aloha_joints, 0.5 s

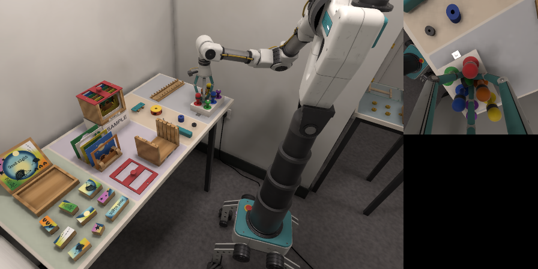R joints 9 39 -19 109 42 -102 101, 450 -356 860, -2 1 -100, 28 -96 -1, 22, tips 0 -21 203, 8 5 199, -19 12 203. Torso joints 513. Base. Camera 216 709 1595, 16 -72 -68, -97 -25 4
[0.163, 0.685, -0.336, 1.903, 0.726, -1.784, 1.766, 0.13, 0.000, -0.021, 0.203, 0.008, 0.005, 0.199, -0.019, 0.012, 0.203, 0.513, 0.000, 0.000, 0.000]

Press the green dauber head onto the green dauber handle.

[0.149, 0.701, -0.311, 1.979, 0.721, -1.812, 1.793, 0.04, 0.000, -0.012, 0.201, 0.003, -0.001, 0.197, -0.011, 0.005, 0.200, 0.513, 0.000, 0.000, 0.000]
